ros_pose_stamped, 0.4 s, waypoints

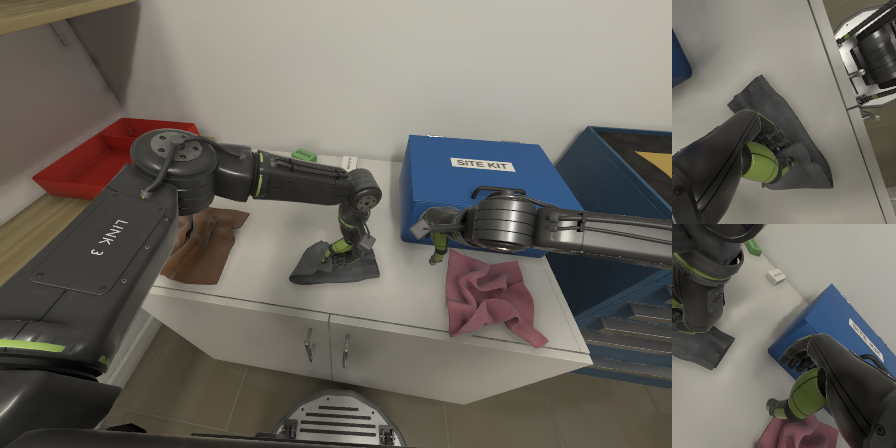R 439 -183 124, 1 0 -100, 99 11 1, 54, tips 15 12 124, 21 81 125, 4 82 125, -13 82 122, -28 84 110. L 442 39 45, -11 72 -69, -12 68 72, 5, tips 15 -38 124, 21 -58 126, 4 -58 125, -13 -56 122, -28 -58 109. Base. Head 3 49. Camera 101 2 574, 66 3 -75, 5 -100 0
right_pose: {position: {x: 0.4387, y: -0.1834, z: 0.1244}, orientation: {x: 0.667, y: 0.745, z: 0.003, w: 0.003}}
right_gripper: {position: 0.0542}
right_thumb: {thumb_x: 0.0147, thumb_y: 0.0122, thumb_z: 0.1243}
right_index: {index_x: 0.0212, index_y: 0.0813, index_z: 0.1249}
right_middle: {middle_x: 0.0037, middle_y: 0.0816, middle_z: 0.1251}
right_ring: {ring_x: -0.0127, ring_y: 0.0818, ring_z: 0.1216}
right_little: {little_x: -0.0278, little_y: 0.0844, little_z: 0.1095}
left_pose: {position: {x: 0.4415, y: 0.0393, z: 0.0447}, orientation: {x: 0.076, y: -0.916, z: -0.393, w: 0.029}}
left_gripper: {position: 0.0047}
left_thumb: {thumb_x: 0.0151, thumb_y: -0.0383, thumb_z: 0.1240}
left_index: {index_x: 0.0213, index_y: -0.0582, index_z: 0.1257}
left_middle: {middle_x: 0.0045, middle_y: -0.0578, middle_z: 0.1253}
left_ring: {ring_x: -0.0127, ring_y: -0.0559, ring_z: 0.1218}
left_little: {little_x: -0.0278, little_y: -0.0577, little_z: 0.1091}
base: {forward: 0.0000, left: 0.0000, turn_left: 0.000}
head: {pan: 0.049, tilt: 0.850}

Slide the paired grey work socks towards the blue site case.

right_pose: {position: {x: 0.4387, y: -0.1833, z: 0.1244}, orientation: {x: 0.667, y: 0.745, z: 0.003, w: 0.003}}
right_gripper: {position: 0.0546}
right_thumb: {thumb_x: 0.0148, thumb_y: 0.0125, thumb_z: 0.1243}
right_index: {index_x: 0.0212, index_y: 0.0811, index_z: 0.1249}
right_middle: {middle_x: 0.0038, middle_y: 0.0814, middle_z: 0.1252}
right_ring: {ring_x: -0.0126, ring_y: 0.0816, ring_z: 0.1217}
right_little: {little_x: -0.0277, little_y: 0.0844, little_z: 0.1095}
left_pose: {position: {x: 0.4420, y: 0.0354, z: 0.0478}, orientation: {x: 0.076, y: -0.916, z: -0.393, w: 0.029}}
left_gripper: {position: 0.0223}
left_thumb: {thumb_x: 0.0149, thumb_y: -0.0287, thumb_z: 0.1244}
left_index: {index_x: 0.0210, index_y: -0.0641, index_z: 0.1252}
left_middle: {middle_x: 0.0039, middle_y: -0.0643, middle_z: 0.1252}
left_ring: {ring_x: -0.0127, ring_y: -0.0640, ring_z: 0.1218}
left_little: {little_x: -0.0278, little_y: -0.0660, little_z: 0.1091}
head: {pan: 0.048, tilt: 0.850}
